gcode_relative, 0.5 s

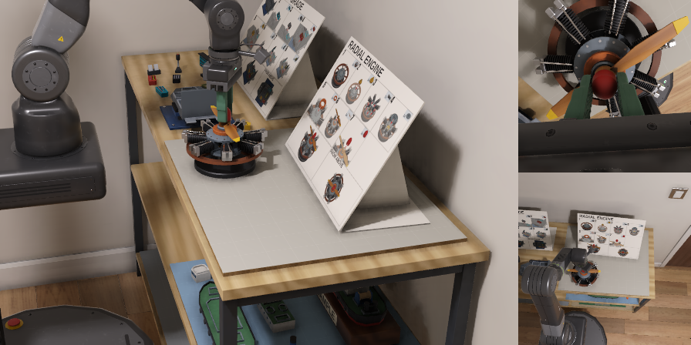R 442 -86 137, 0 0 -100, -50 -87 0, 27. Base. Camera 67 -1748 836, 24 86 -44, 97 -26 1

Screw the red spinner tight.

G91 G1 X0.0 Y0.0 Z0.0 A0.2 B-0.2 C-58.1 S20.7
